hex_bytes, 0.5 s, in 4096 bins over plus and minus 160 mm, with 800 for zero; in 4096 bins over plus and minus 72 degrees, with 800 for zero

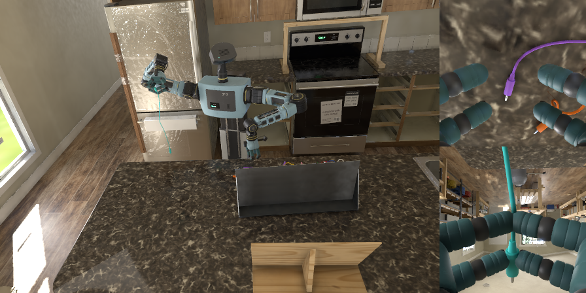R -405 661 1611, -8 58 -81, 100 0 -10, 0, tips 19 -5 108, 19 6 108, -19 9 107, -19 -10 107. L 107 1074 1524, 4 100 1, 21 1 -98, 35, tips 19 26 110, 19 -26 110, -19 -26 110, -19 26 110. Base. Camera 1146, -5 54 84, 100 8 0

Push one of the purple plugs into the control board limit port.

8007FB802800800800FF48008008008008008008008008008008008006FE81798C7ED80090BAEA800800800800800800800800800800800800800800800
